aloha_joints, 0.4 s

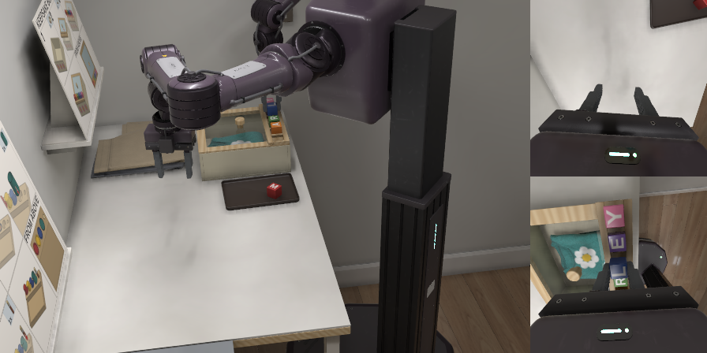R joints 106 34 -121 114 -65 3 35, 413 -135 144, 0 0 -100, -75 -67 0, 29. L joints 135 83 -138 125 -84 2 67, 352 360 197, 0 0 -100, -88 -47 0, 58. Torso joints 787. Base. Camera -719 1446 1096, 51 -69 -52, -82 -57 -5
[2.350, 1.457, -2.410, 2.177, -1.469, 0.031, 1.175, 0.53, 1.848, 0.602, -2.107, 1.991, -1.137, 0.059, 0.612, 0.26, 0.787, 0.000, 0.000, 0.000]

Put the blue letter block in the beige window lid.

[2.350, 1.457, -2.410, 2.177, -1.469, 0.030, 1.175, 0.53, 1.826, 0.597, -2.117, 1.980, -1.122, 0.038, 0.606, 0.00, 0.787, 0.000, 0.000, 0.000]
